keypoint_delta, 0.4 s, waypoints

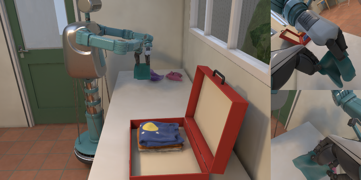R -6 517 1839, 0 100 -1, 1 1 100, 4, tips 15 38 123, 19 58 125, 4 58 124. L 79 516 1836, 0 100 0, 1 0 100, 3, tips 17 -38 123, 20 -58 125, 4 -56 124. Base. Camera 749, -2 38 92, 100 5 0

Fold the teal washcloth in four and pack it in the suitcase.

R500500500499500505499500496t503522491i500484493m501493497 L500500500500500495500500504t501477490i501515494m500506497 B500500500
